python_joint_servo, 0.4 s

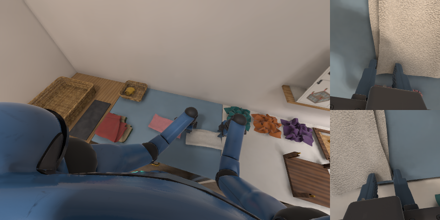R joints 10 13 87 5 -97 -103, 524 -272 810, 5 7 -100, 100 7 6, 30. L joints -31 20 77 4 -92 -63, 498 -54 810, 4 -11 -99, -100 7 -5, 30. Torso joints 696. Base. Camera 99 19 1610, 54 15 -83, 27 -96 0
right.servo_j([0.166, 0.230, 1.512, 0.080, -1.700, -1.794])
right.gripper.move(0.030)
left.servo_j([-0.540, 0.344, 1.346, 0.073, -1.598, -1.102])
left.gripper.move(0.030)
torso.move(0.696)
base.move(0.000, 0.000, 0.000)

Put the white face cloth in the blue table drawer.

right.servo_j([0.167, 0.228, 1.536, 0.084, -1.715, -1.793])
left.servo_j([-0.547, 0.335, 1.381, 0.060, -1.611, -1.096])
